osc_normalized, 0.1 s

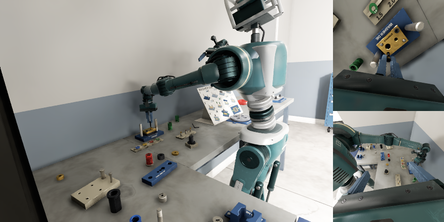R 358 -105 466, -5 90 -44, 99 11 11, 110. L 628 199 97, -1 0 -100, 82 58 -1, 12. Base. Camera -344 925 461, 72 -65 -24, -69 -72 -8

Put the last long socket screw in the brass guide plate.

[0.000, 0.000, 0.000, 0.000, 0.000, 0.000, -1.00, 0.000, 0.001, -0.024, 0.000, 0.000, 0.000, 1.00, 0.000, 0.000, 0.000]
